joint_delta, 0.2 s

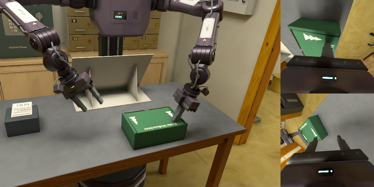R joints 78 77 -102 109 -44 15 -32, 444 -244 162, 16 55 -82, -40 -72 -56, 67. L joints 88 22 -120 71 -49 24 54, 541 86 100, -10 -31 -95, 99 -2 -10, 0. Torso joints 846. Base. Camera 1182 -409 593, -80 40 -44, 41 91 8

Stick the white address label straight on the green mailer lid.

R466631493554554527486500 L495498499494502500498501 B500500500
